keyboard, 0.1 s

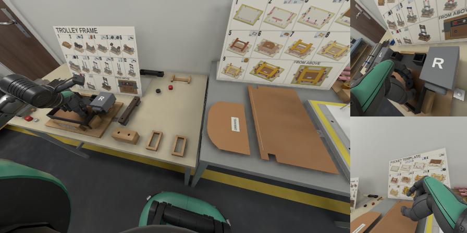R 404 200 196, -75 48 45, 24 -44 86, 17, tips 15 24 124, 15 69 126, 7 43 74, -10 40 66, -21 39 60. L -411 362 314, 1 100 0, 57 -1 -82, 27, tips 15 -26 124, 24 -67 125, 6 -68 125, -10 -40 66, -21 -39 60. Base. Head 14 40. Camera 1188, -5 80 60, 100 6 0

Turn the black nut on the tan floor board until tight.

R> x1 L> e5 x6 index 0 1 0
